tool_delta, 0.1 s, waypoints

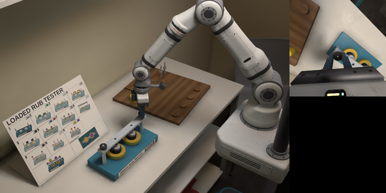R -5 1055 1341, 0 100 0, 10 0 -99, 27. Base. Camera 1203, 0 58 81, 100 -1 0

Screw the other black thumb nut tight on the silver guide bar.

R499500500500500502492 B501500500
